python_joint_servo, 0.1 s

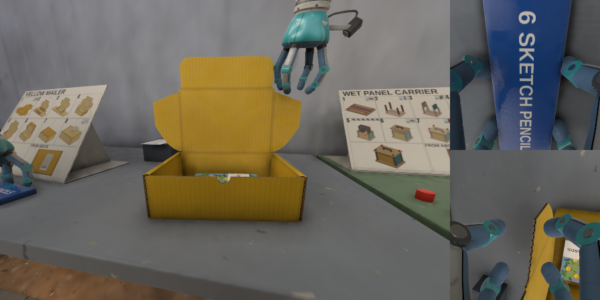R joints 103 51 -63 91 88 -98 -71, 543 -163 236, 33 -1 -94, -64 73 -23, 50, tips 0 -32 123, 31 0 123, 0 32 123, -32 0 123. L joints 56 83 -53 86 -88 86 46, 475 508 12, 0 -1 -100, 87 49 -1, 77, tips 0 47 123, 44 0 123, 0 -44 123, -45 0 123. Torso joints 320. Base. Head 0 12. Camera 171 0 163, 98 0 -21, 0 -100 0
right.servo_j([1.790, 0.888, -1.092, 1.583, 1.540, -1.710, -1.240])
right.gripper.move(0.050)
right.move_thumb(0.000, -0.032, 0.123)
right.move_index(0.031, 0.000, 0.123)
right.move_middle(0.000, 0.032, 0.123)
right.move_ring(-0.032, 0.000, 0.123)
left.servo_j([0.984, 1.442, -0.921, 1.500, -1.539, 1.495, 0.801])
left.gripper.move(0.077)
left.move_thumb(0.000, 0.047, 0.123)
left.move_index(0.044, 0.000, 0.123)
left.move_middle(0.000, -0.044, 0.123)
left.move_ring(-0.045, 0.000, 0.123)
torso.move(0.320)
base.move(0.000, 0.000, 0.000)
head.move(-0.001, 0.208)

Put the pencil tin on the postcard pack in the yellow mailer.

right.servo_j([1.790, 0.888, -1.092, 1.581, 1.540, -1.710, -1.241])
right.move_middle(0.000, 0.031, 0.123)
left.servo_j([0.984, 1.439, -0.921, 1.498, -1.536, 1.494, 0.799])
left.gripper.move(0.062)
left.move_thumb(0.000, 0.039, 0.122)
left.move_index(0.027, 0.000, 0.121)
left.move_middle(-0.001, -0.026, 0.120)
left.move_ring(-0.027, 0.000, 0.120)
